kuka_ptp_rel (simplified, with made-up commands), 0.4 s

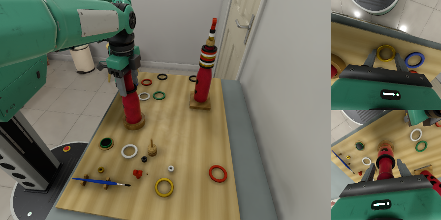R joints 117 16 -108 104 -67 75 -81, 503 13 191, 1 0 -100, 31 95 0, 65. L joints 107 43 -124 128 87 -65 82, 431 183 24, -1 0 -100, 0 100 0, 54. Torso joints 551. Base. Camera 659 -464 542, -5 73 -69, 100 8 1

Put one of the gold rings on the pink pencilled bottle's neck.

R: PTP_REL {A1 0.59, A2 0.14, A3 0.66, A4 -0.22, A5 0.69, A6 0.83, A7 -0.20}
R: GRIP(70.8)
L: PTP_REL {A1 0.86, A2 0.33, A3 0.70, A4 0.25, A5 1.32, A6 -0.72, A7 0.04}
L: GRIP(44.6)
